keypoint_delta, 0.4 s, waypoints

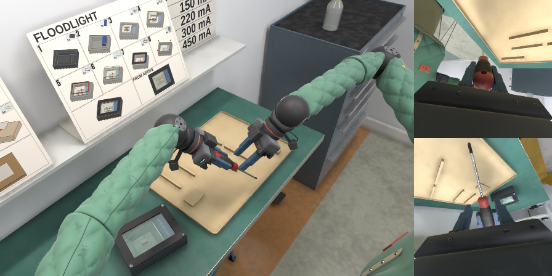R 89 704 669, -64 76 -13, 20 0 -98, 50. L 40 698 657, 69 71 14, -20 0 98, 33. Camera 863, -1 68 74, 100 2 0

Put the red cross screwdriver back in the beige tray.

R482522496500499500499499500 L499500500507500468494500532
